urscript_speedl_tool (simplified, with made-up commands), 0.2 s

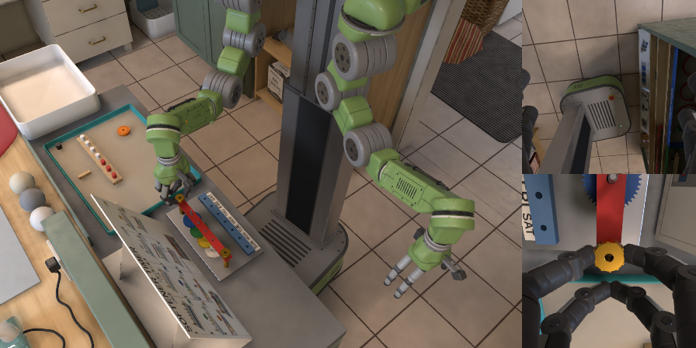R -211 1047 783, 0 100 0, -74 0 -67, 18, tips 18 -16 146, 18 17 146, -18 6 146, -18 -4 146. L 401 1010 527, 0 100 0, -86 0 -51, 126, tips 18 74 147, 18 -74 147, -18 -74 147, -18 74 147. Base. Camera 1135, 2 77 63, 100 -2 0

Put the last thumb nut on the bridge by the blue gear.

right: speedl(in_tool([-0.006, 0.008, -0.005, 0.01, 0.00, -0.25]), a=5)
right: rq_move(247)
right: set_thumb([-0.001, -0.102, 0.051])
right: set_index([0.000, 0.149, 0.076])
right: set_middle([0.000, 0.153, 0.102])
right: set_ring([0.000, -0.152, 0.103])
left: speedl(in_tool([0.000, 0.000, 0.000, 0.00, 0.00, 0.00]), a=5)
left: rq_move(0)
left: set_thumb([0.000, 0.000, 0.000])
left: set_index([0.000, 0.000, 0.000])
left: set_middle([0.000, 0.000, 0.000])
left: set_ring([0.000, 0.000, 0.000])
set_base([0.000, 0.000, 0.00])
